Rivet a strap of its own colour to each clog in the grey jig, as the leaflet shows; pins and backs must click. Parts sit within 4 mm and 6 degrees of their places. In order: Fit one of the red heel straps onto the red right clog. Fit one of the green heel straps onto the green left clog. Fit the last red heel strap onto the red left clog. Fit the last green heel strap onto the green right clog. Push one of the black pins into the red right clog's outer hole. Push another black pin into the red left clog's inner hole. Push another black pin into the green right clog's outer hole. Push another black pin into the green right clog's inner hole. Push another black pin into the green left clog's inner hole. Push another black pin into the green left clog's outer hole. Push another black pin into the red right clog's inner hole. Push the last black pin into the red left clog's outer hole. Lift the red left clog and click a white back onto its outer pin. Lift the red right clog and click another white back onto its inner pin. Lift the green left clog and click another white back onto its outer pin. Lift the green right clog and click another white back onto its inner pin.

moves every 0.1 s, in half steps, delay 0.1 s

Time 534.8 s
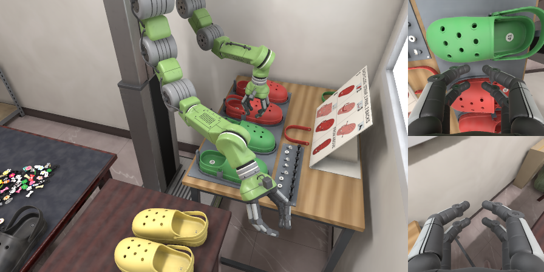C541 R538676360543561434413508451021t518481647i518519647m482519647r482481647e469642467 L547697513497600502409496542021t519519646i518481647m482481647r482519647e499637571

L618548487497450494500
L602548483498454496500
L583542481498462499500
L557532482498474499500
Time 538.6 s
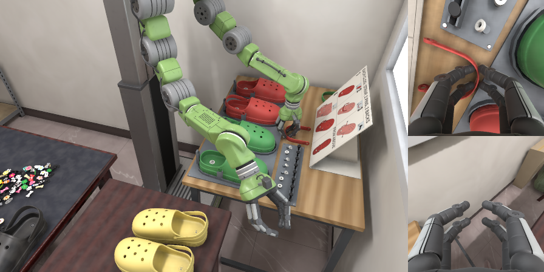C541 R538676360543561434413508451021t518481647i518519647m482519647r482481647e469642467 L581723508500600500400500494004t519510647i518490647m482490647r482513647e525633554

Lm500500499r500496500
Lt500493497i500507497m500507497r500495498
Lt500483493i500519491m500518491r500484492
Lt499476488i500530483m500529483r500474485
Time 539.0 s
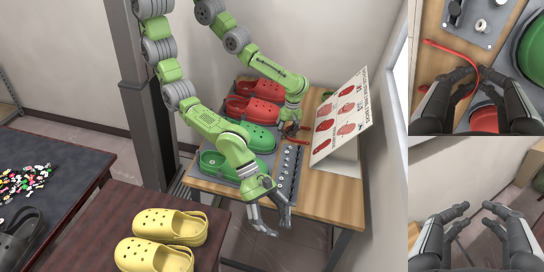C541 R538676360543561434413508451021t518481647i518519647m482519647r482481647e469642467 L581724508500600500400500494002t519509647i518491647m482492647r482509646e525633554

Lt499476486i500533479m500532479r500471482
Lm500531480
Lt499477487r500472483
Lt499480489i500529483m500527484r500475486
Lt499483492i500524488m500522488r500480490
Li500524487
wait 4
L498490503
L498478503
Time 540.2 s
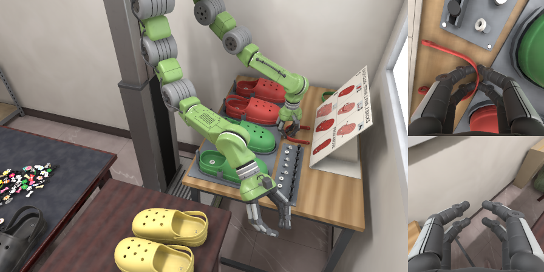C541 R538676360543561434413508451021t518481647i518519647m482519647r482481647e469642467 L581724508500600500400500494000t519507647i518492647m482494646r482508646e525633554

L500466507
L501460514
L504452533501500503500
L507444552503502506500t499482490i500526485m500523487r500478488
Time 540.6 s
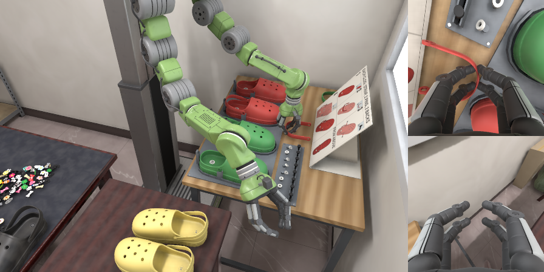C541 R538676360543561434413508451021t518481647i518519647m482519647r482481647e469642467 L581718509500600500400500494000t519507647i518492647m482494646r482508646e523633556

L509440577504502509500t499480489i500529483m500526485r500476486
L507442599503502511500t499478488i500531481m500529483r500473484e494500543
L506448614505502512500t499477487i500533479m500530481r500472483e493502549
L503454622505504512500e494502547
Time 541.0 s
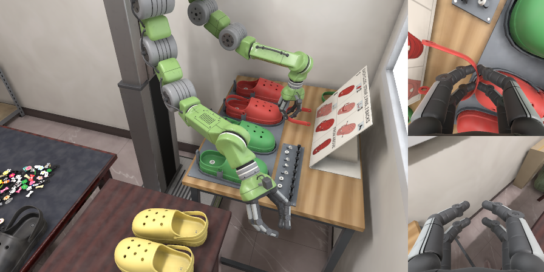C541 R538676360543561434413508451021t518481647i518519647m482519647r482481647e469642467 L582705524495600501400495496000t519507647i518492647m482494646r482508645e521633564

Re501504498 L499460626505504512500e493496544
L495466629506502513500
L490468628506502513500
L490472626507502511500
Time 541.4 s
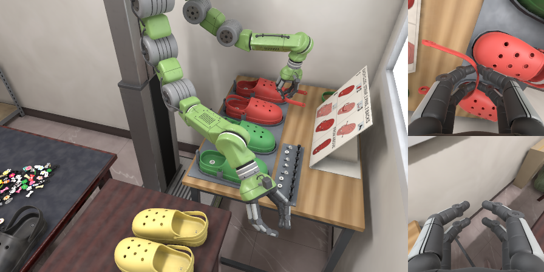C541 R538676360543561434413508451021t518481647i518519647m482519647r482481647e469642467 L582697550487599504401487497000t519507647i518492647m482494646r482508645e518633574

L488478613506502510500
L489482595504502509500
L492486569505500507500
L496492544504500505500
